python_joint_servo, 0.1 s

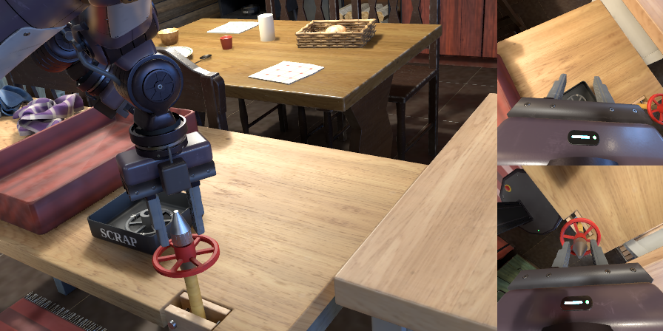R joints -47 137 48 128 -64 17 96, 385 -187 934, 0 0 -100, 95 -32 0, 38. L joints 96 37 -89 118 -69 -28 -37, 526 34 988, 59 -24 -77, -38 -92 0, 52. Torso joints 683. Base. Camera 61 -752 1332, 56 70 -44, 73 -67 -13
right.servo_j([-0.829, 2.388, 0.842, 2.229, -1.116, 0.304, 1.678])
right.gripper.move(0.038)
left.servo_j([1.672, 0.651, -1.560, 2.054, -1.201, -0.482, -0.641])
left.gripper.move(0.052)
torso.move(0.683)
base.move(0.000, 0.000, 0.000)

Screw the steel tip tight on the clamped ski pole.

right.servo_j([-0.789, 2.412, 0.796, 2.236, -1.075, 0.319, 1.254])
